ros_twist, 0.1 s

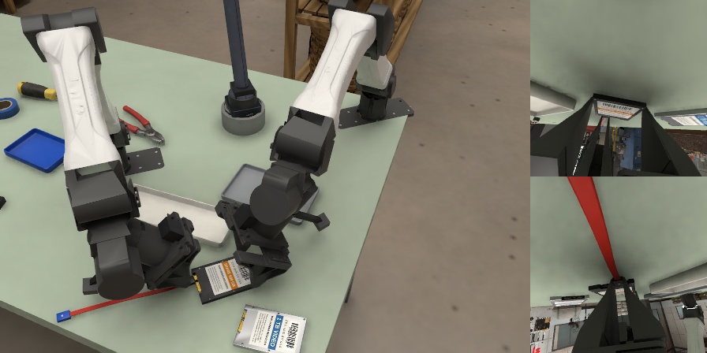R 392 -222 813, -2 65 -76, -100 -3 0, 13. L 401 -107 815, 1 -61 -79, 100 4 -1, 69. Camera 864 -235 1488, -68 23 -69, 32 95 0

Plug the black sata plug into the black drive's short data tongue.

right_twist: {linear: {x: -0.002, y: 0.000, z: 0.002}, angular: {x: -0.37, y: 0.03, z: 0.07}}
right_gripper: {position: 0.003}
left_twist: {linear: {x: 0.006, y: 0.003, z: -0.002}, angular: {x: 0.00, y: 0.00, z: 0.00}}
left_gripper: {position: 0.059}
